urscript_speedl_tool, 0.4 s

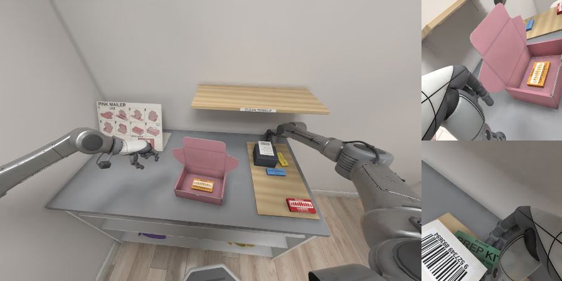R 374 655 683, -21 98 -4, -18 0 98, 36, tips 14 25 134, 25 76 136, 7 79 135, -11 77 131. L -271 490 387, 6 100 6, -77 8 -63, 30, tips 13 -19 134, 16 -83 135, 6 -47 80, -11 -43 71. Base. Head -7 42. Camera 682, 0 68 74, 100 0 0

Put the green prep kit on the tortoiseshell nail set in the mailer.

speedl(in_tool([-0.018, -0.008, -0.037, 0.00, 0.00, 0.00]), a=5) # right
rq_move(204) # right
set_thumb([0.000, 0.000, 0.000]) # right
set_index([0.000, 0.000, 0.000]) # right
set_middle([0.000, 0.000, 0.000]) # right
set_ring([0.000, 0.000, 0.000]) # right
speedl(in_tool([0.000, 0.000, 0.000, 0.00, 0.00, 0.00]), a=5) # left
rq_move(182) # left
set_thumb([0.000, 0.000, 0.000]) # left
set_index([0.000, 0.000, 0.000]) # left
set_middle([0.000, 0.000, 0.000]) # left
set_ring([0.000, 0.000, 0.000]) # left
set_base([0.000, 0.000, 0.000])
set_head([0.00, 0.00])
